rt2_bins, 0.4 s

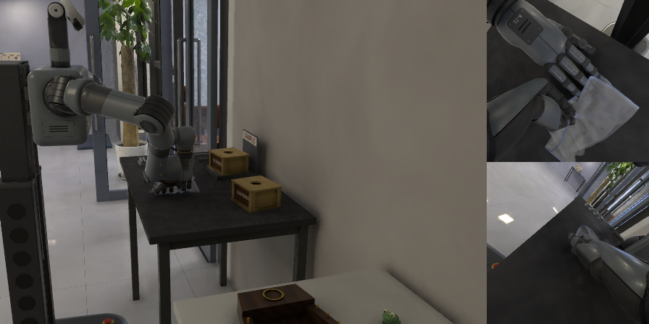R 388 0 806, 4 4 -100, -4 100 4, 29, tips 58 103 74, 33 143 96, 6 153 101, -22 144 97. L 464 112 849, 7 61 -79, 10 78 61, 0, tips 15 -38 124, 24 -50 125, 6 -51 125, -13 -48 121. Base. Camera 242 -1732 1460, 24 93 -26, 97 -25 2

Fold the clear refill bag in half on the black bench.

0 128 128 128 128 128 128 181 128 128 128 128 128 128 128 128 128 128 128 128 124 127 128 130 128 113 255 128 128 128 128 128 128 128 128 128 128 128 128 128 128 128
